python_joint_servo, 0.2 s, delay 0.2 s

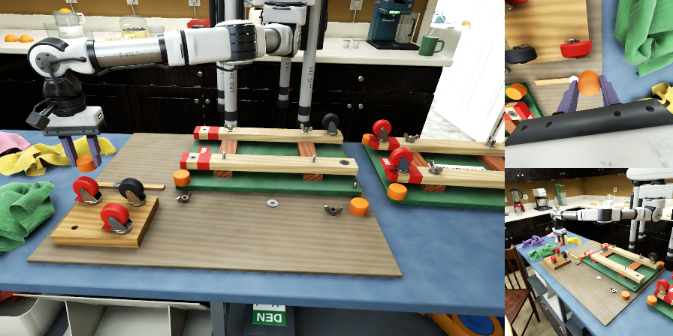R joints 29 97 98 58 80 87 -80, 588 -564 906, 0 0 -100, -13 -99 0, 39. Torso joints 617. Base. Camera 1240 -329 1263, -82 19 -54, 22 98 2
arm.servo_j([0.514, 1.702, 1.708, 1.019, 1.391, 1.524, -1.394])
arm.gripper.move(0.039)
torso.move(0.617)
base.move(0.000, 0.000, 0.000)

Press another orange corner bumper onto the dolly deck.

arm.servo_j([0.339, 1.767, 1.646, 1.395, 1.359, 1.533, -1.596])
arm.gripper.move(0.000)
